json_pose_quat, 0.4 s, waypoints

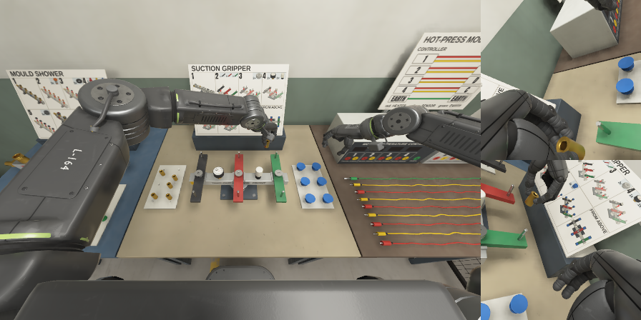R 509 -329 224, 0 0 -100, 77 64 0, 40, tips 13 13 105, 20 65 105, 5 66 105, -8 33 55, -18 32 50. L 563 -105 201, -1 1 -100, -71 71 1, 10, tips 13 -28 105, 20 -52 105, 5 -50 106, -8 -35 48, -18 -35 43. Base. Head 0 52. Camera 130 -2 647, 61 0 -79, 0 -100 0
{"right": {"position": [0.509, -0.329, 0.224], "rotation": [0.000, -0.422, -0.906, -0.002], "gripper": 0.040, "thumb": [0.013, 0.013, 0.105], "index": [0.020, 0.065, 0.105], "middle": [0.005, 0.066, 0.105], "ring": [-0.008, 0.033, 0.055], "little": [-0.018, 0.032, 0.050]}, "left": {"position": [0.563, -0.105, 0.201], "rotation": [0.002, 0.382, -0.924, -0.004], "gripper": 0.010, "thumb": [0.013, -0.028, 0.105], "index": [0.020, -0.052, 0.105], "middle": [0.005, -0.050, 0.106], "ring": [-0.008, -0.035, 0.048], "little": [-0.018, -0.035, 0.043]}, "base": [0.000, 0.000, 0.000], "head": [-0.002, 0.909]}

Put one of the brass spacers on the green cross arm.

{"right": {"position": [0.508, -0.329, 0.224], "rotation": [0.000, -0.421, -0.907, -0.002], "index": [0.020, 0.066, 0.105], "middle": [0.005, 0.066, 0.106], "ring": [-0.008, 0.034, 0.055]}, "left": {"position": [0.564, -0.156, 0.175], "rotation": [-0.002, 0.382, -0.924, -0.001], "gripper": 0.000, "thumb": [0.014, -0.043, 0.100], "index": [0.019, -0.045, 0.103], "middle": [0.005, -0.042, 0.102]}, "head": [0.001, 0.907]}
